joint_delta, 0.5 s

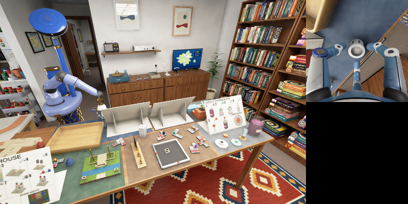R joints -41 58 33 87 -40 48 -91, 301 466 43, 1 -2 -100, -100 -2 -1, 57, tips 0 -37 146, 31 18 146, -31 18 146. Torso joints 580. Base. Camera 1525 638 801, -84 26 -47, 30 95 -2

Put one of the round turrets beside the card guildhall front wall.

R493511493497494492508502t500500501i502501501m498501501
